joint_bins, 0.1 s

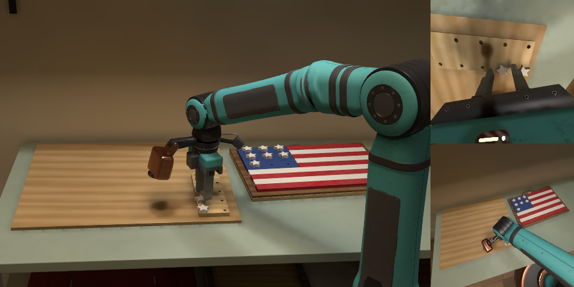R joints -51 0 116 0 64 -75, 415 429 51, 0 0 -100, -81 -58 0, 38. Camera -910 201 823, 89 14 -43, 17 -98 5

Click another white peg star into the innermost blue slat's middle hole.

128 128 129 128 127 128 88
